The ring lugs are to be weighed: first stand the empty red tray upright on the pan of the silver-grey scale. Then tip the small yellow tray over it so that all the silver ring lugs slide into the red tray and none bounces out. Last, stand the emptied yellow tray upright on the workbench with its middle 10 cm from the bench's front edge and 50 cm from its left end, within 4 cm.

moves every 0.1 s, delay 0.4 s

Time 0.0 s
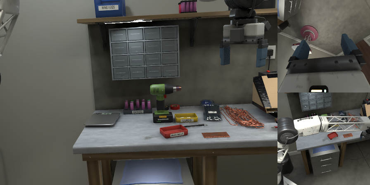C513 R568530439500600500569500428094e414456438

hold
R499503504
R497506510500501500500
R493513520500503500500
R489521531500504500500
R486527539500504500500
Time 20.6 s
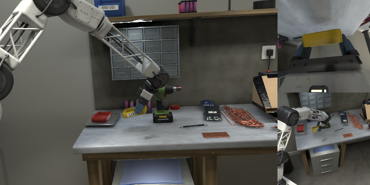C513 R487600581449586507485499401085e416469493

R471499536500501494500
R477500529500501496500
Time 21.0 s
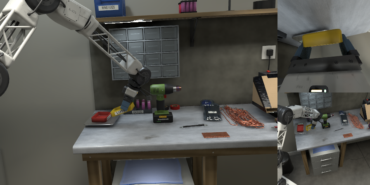C513 R471600597459591507482499402085e406467497

R493499509
R497500505500500499500
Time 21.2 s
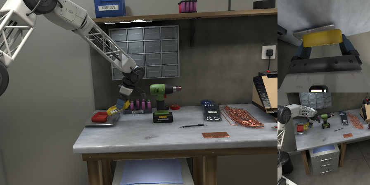C513 R465600605463593507482500402085e402467500

hold
R499500501
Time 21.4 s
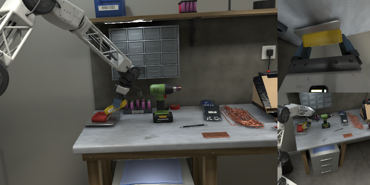C513 R461600610465593507481500402085e401467502

hold
hold
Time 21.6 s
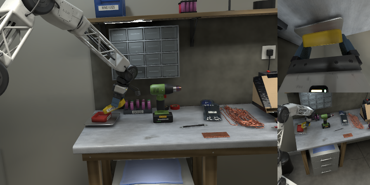C513 R460600612466594507481500402085e400467503

hold
R500500500500500498500
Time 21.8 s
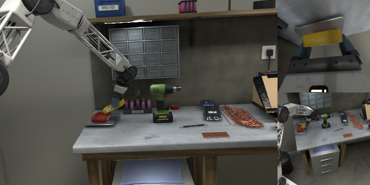C513 R459600613467594507481500402085e400467503

R499499500499500494500
R497497500498500489500
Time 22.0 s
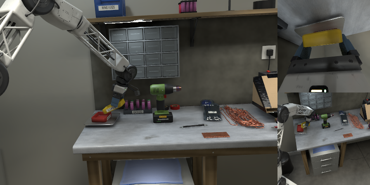C513 R459600613467594507481500402085e399467503

R495495500497500484500
R494493501497500482500
R493492502497500481500
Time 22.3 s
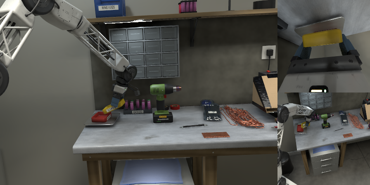C513 R459600613467594507481500402085e399467503

R492492501497500480500
R491492501497500480500
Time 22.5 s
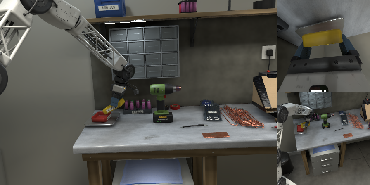C513 R459600613474596505481500402085e397466502

R490493502497500480500
R490495502497500480500
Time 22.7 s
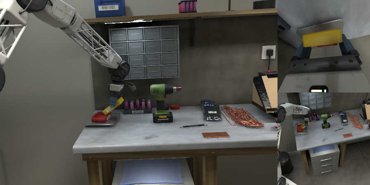C513 R457598613487599502481500402085e393464501

R489495502497500480500
R489496501497500481500
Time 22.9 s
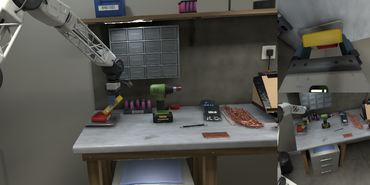C513 R456597613501600500481500402085e389463500

R489499502497500482500
R489499502497500483500
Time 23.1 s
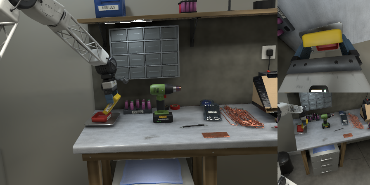C513 R454596614515599497481500402085e385462499

R490499502497500484500
R491499501497500485500
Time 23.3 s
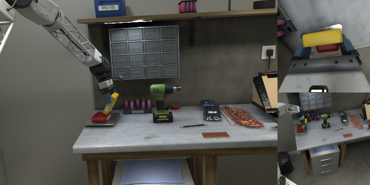C513 R452594614529596495481500402085e381461499

R491500501498500486500
R491501501498500487500e493501509
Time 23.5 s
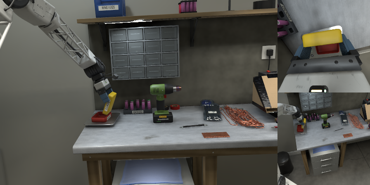C513 R450594615541591492481500402085e378461499

R491502502498500487500
R491501502498500487500
